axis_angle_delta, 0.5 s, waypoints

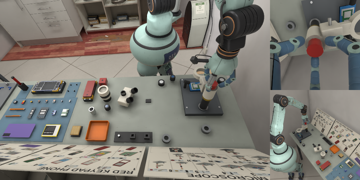R 434 -198 1022, 0 0 -100, -7 100 0, 44, tips 0 -30 147, 26 15 146, -26 15 147. Base. Camera 549 -637 1514, -52 34 -79, 67 73 -13

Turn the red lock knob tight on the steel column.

position: 0.0 0.0 0.0; rotation: 0.00 0.00 1.00 47.2; gripper: 4.5; index: 0.0 0.0 0.0; middle: 0.0 0.0 0.0
base: 0.0 0.0 0.0
